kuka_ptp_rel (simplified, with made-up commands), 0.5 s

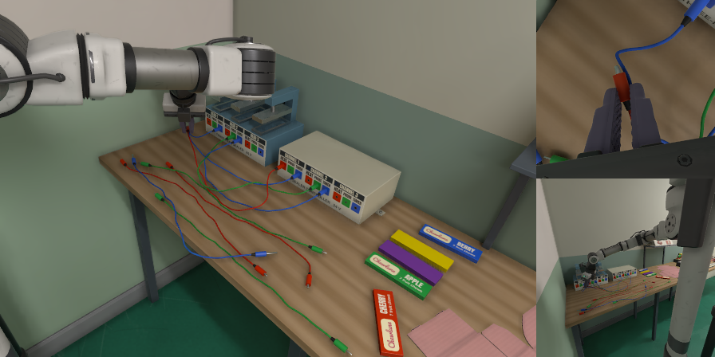R joints 21 83 -108 99 67 -55 37, 725 300 84, 23 28 -93, 76 -65 0, 10. Torso joints 680. Base. Camera 152 -550 631, 61 55 -58, 70 -71 6

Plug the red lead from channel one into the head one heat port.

PTP_REL {A1 -7.04, A2 -1.72, A3 3.19, A4 -8.07, A5 -3.57, A6 -7.15, A7 19.55}
GRIP(0.0)
